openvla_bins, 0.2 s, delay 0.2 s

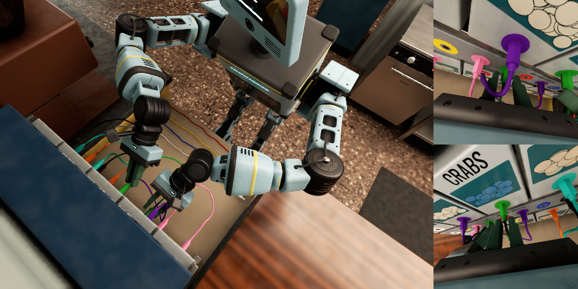R -234 99 659, -35 89 29, -77 -45 45, 13. L -186 187 688, -68 64 36, -71 -70 -9, 28. Base. Camera 899, 7 -44 -89

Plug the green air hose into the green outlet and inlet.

128 128 128 128 128 128 64 128 128 128 128 128 128 64 128 128 128
